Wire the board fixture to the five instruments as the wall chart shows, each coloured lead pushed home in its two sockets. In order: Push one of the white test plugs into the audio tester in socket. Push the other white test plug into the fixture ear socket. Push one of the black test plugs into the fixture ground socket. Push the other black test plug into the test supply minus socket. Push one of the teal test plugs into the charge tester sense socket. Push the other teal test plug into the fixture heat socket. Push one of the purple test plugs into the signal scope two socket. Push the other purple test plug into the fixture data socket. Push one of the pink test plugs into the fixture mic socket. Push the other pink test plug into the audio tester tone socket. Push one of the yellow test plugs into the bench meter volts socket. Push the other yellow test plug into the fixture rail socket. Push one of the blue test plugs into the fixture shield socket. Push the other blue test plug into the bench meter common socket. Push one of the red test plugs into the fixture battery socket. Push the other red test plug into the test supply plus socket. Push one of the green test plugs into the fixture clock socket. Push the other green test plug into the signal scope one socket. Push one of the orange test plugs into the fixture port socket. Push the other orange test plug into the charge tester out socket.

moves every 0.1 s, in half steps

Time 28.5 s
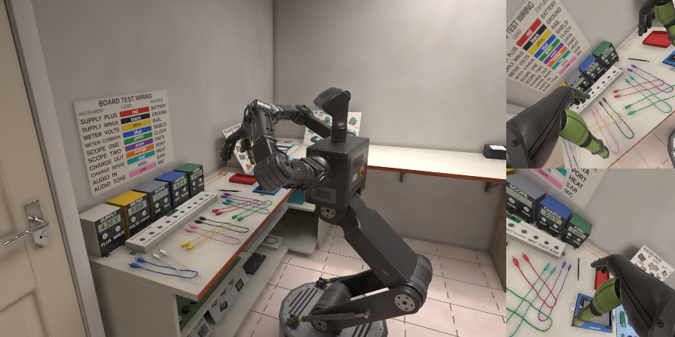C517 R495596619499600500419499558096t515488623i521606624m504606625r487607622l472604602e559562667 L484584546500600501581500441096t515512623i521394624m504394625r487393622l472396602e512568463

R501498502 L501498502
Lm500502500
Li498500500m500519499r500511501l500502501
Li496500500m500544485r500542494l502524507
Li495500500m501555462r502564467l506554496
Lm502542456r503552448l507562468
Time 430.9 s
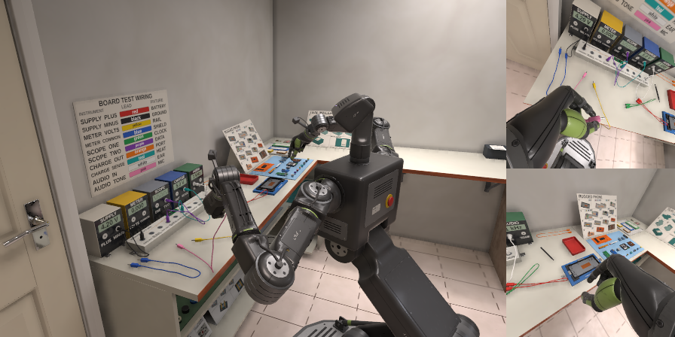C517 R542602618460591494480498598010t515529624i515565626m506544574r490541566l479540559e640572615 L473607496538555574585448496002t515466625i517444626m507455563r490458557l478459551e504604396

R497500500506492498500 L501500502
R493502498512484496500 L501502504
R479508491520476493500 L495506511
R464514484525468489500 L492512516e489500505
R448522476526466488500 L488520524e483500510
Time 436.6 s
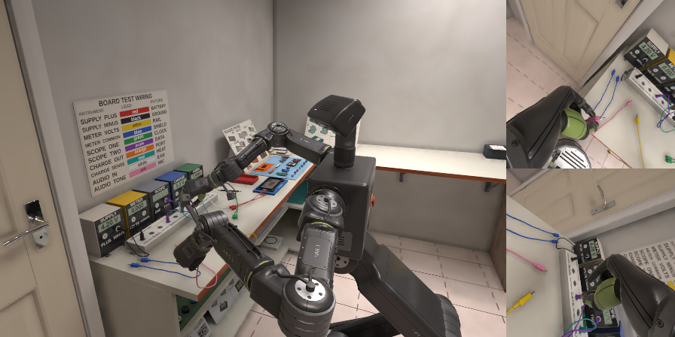C517 R432623529453581534418473449010t515529624i515565626m506544574r490541566l479540559e522568581 L452625456506555583580448529002t514466625i516444625m507455563r490458557l478458551e519597365

R464518462528468502500
R468524464528468502500
R472532468526470501500
R478540474521474502500
R485540483514484502500e482542486
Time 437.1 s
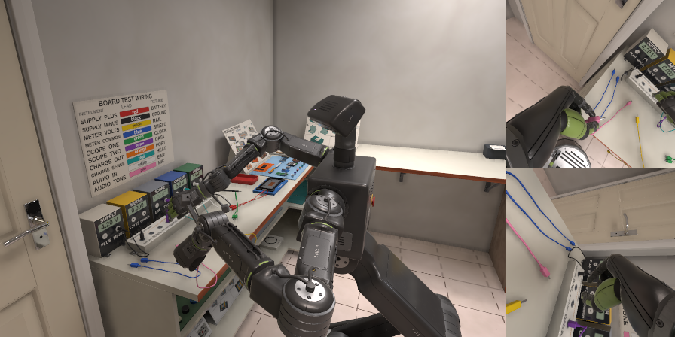C517 R422631520442571539436490424010t515529624i515565626m506544574r490541566l479540559e515571570 L452625456506555583580448529002t514466625i516444625m507455563r490458557l478458551e519597365

R494534492
R500518500
hold
R503498500
hold
hold
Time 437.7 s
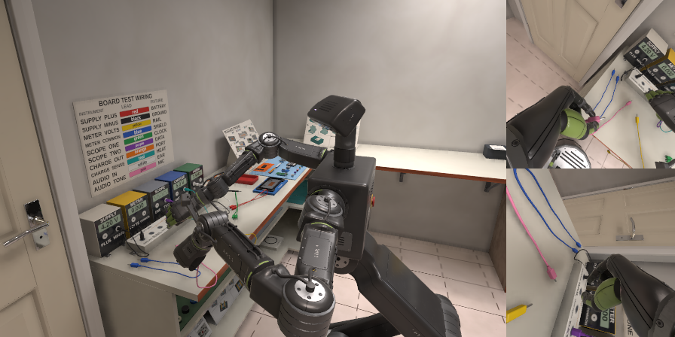C517 R421636519441570539438491422010t515529624i515565626m506544574r490541566l479540559e514576570 L452625456506555583580448529002t514466625i516444625m507455563r490458557l478458551e519597365

hold
R506508495500504500500
R512520489501510502500
R516536481502514503500e485548483
R518546477504518505500e484572482
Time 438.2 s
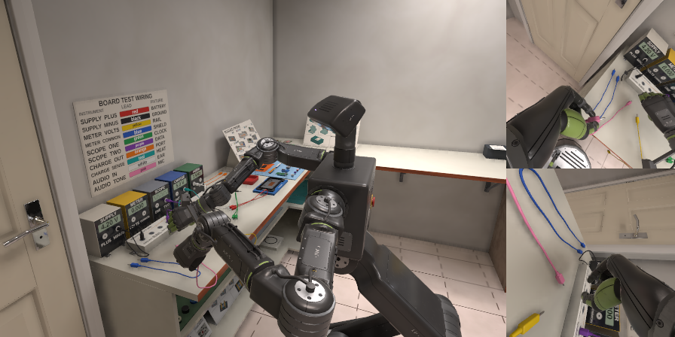C517 R423643516443569545432491427010t515529624i515565626m506544574r490541566l479540559e512582568 L452625456506555583580448529002t514466625i516444625m507455563r490458557l478458551e519597365

R517550475504520505500e486588481
R515548479504518505500e491588477
R510538490502512503500e496562481
R506526495e499540488
R503508500
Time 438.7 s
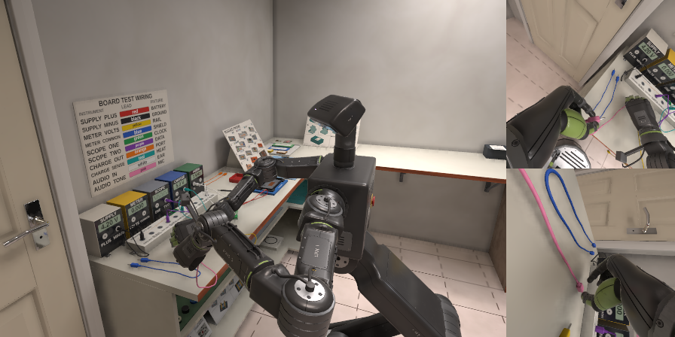C517 R425653512447567552425491435010t515529624i515565626m506544574r490541566l479540560e510600564 L452625456506555583580448529002t514466625i516444625m507455563r490458557l478458551e519597365

hold
hold
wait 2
R502498503499498498500
R504500505495494496500e504508512
R504502505495494496500
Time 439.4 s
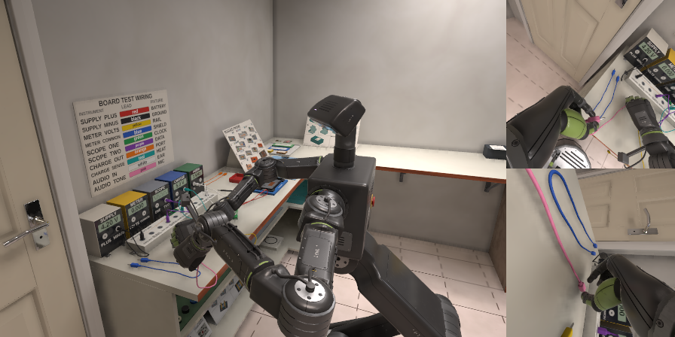C517 R426654513447569549426491433010t515529624i515565626m506544574r490541566l479540559e511601565 L452625456506555583580448529002t514466625i516444625m507455563r490458557l478458551e519597365

R504506502e505518506
R503506500e504524502
R501508502e503526498
R501508502e503522498
R501506502e503520498
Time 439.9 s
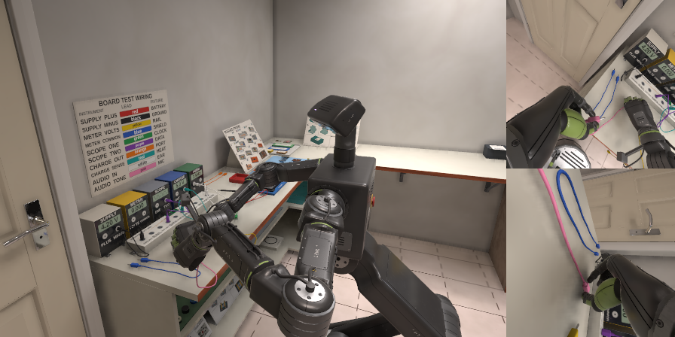C517 R426656513447569549427491433010t514529624i515565626m506544574r490541566l479540560e512607566 L452625456506555583580448529002t514466625i516444625m507455563r490458557l478458551e519597365

R503508500e503520498
R501496502e499496498
Re496486498
hold
hold
hold
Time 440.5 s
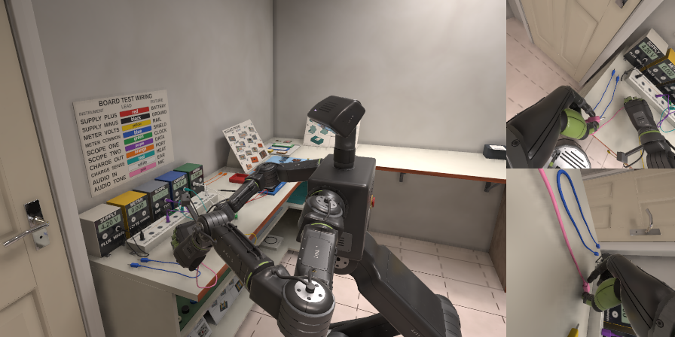C517 R426656513447569549427491433010t514529624i515565626m506544574r490541566l479540559e512607566 L452625456506555583580448529002t514466625i516444625m507455563r490458557l478458551e519598365

hold
hold
Rt502500501
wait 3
Rt502499500
Rt501506500i500494500
hold
Rt500507500i500494500
Rt500507500i501494500
